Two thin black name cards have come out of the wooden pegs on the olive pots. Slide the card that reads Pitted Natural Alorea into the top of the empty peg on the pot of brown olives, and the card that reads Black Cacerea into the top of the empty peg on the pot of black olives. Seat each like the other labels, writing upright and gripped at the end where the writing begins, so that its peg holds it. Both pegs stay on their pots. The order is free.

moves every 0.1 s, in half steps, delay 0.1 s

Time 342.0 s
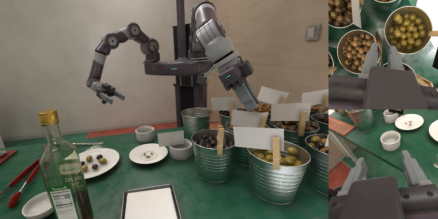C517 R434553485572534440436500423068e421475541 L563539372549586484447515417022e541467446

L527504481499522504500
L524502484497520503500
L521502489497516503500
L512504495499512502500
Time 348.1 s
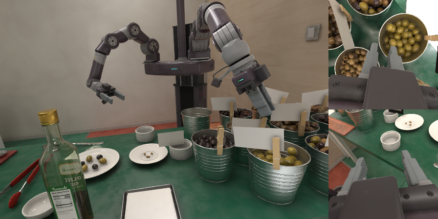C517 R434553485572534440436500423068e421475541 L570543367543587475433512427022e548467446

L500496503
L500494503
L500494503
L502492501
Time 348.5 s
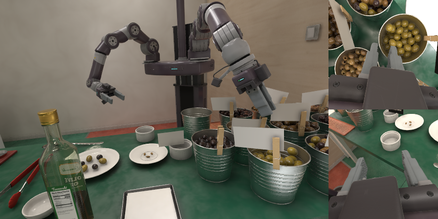C517 R434553485572534440436500423068e421475541 L570542367543587475433512427022e548466446

L503492503
L503490503
L503486503
L504486501
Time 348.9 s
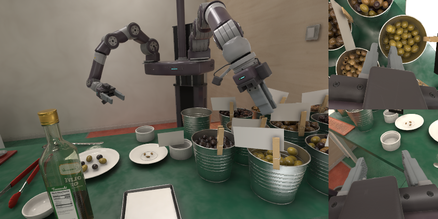C517 R434553485572534440436500423068e421475541 L571541367543587475433512427022e548466446

L504486501
L502490501
L500494503
hold
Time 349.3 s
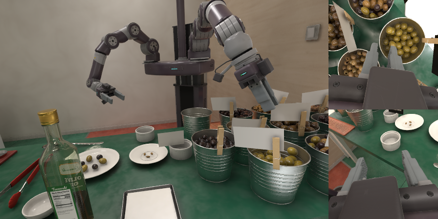C517 R434553485572534440436500423068e421475541 L571539366543587475433512427022e548465446

hold
L496508510
L495520517
L494524519
L494520516
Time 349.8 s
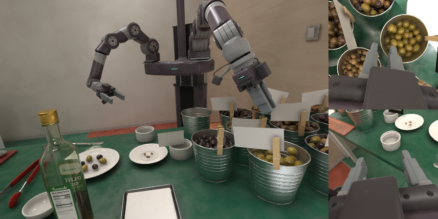C517 R434553485572534440436500423068e421475541 L571542368543587475433512427022e548464446

L495518512
L498514509
L499508504
L500504503
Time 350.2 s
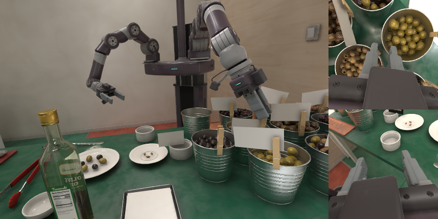C517 R434553485572534440436500423068e421475541 L570546370543587475433512427022e547465447

hold
L502500504
L502502504
L499504504
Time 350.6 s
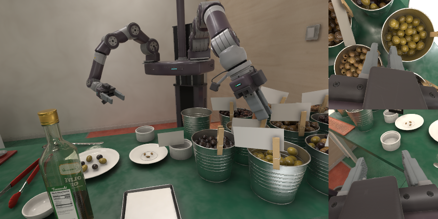C517 R434553485572534440436500423068e421475541 L570546370543587475433512427022e547465446

hold
hold
hold
hold
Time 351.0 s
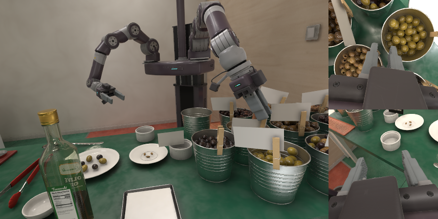C517 R434553485572534440436500423068e421475541 L570546370543587475433512427022e547465446

L502504504
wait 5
L500506506
hold
hold
L502506504502500501500
hold
hold
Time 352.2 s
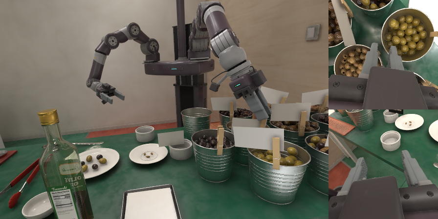C517 R434553485572534440436500423068e421475541 L570546370543587475432512427022e547465446

hold
hold
L500506506
hold
hold
hold
hold
hold
L500508506
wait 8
L500506506
L502504504
hold
L502502504
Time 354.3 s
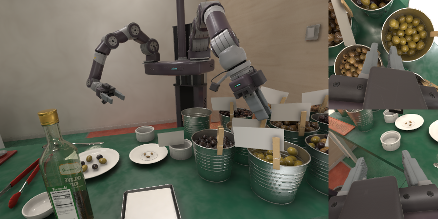C517 R434553485572534440436500423068e421475541 L570546370543587475432512427022e547465446

hold
L502500504
hold
L500498503
hold
hold
L500496503
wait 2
L500496503
L500494503
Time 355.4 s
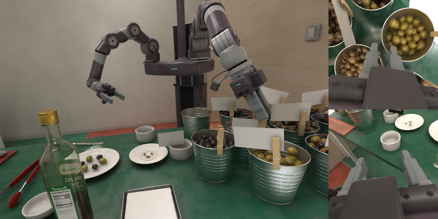C517 R434553485572534440436500423068e421475541 L570546370543587475432512427022e548465446

hold
hold
L502494501
hold
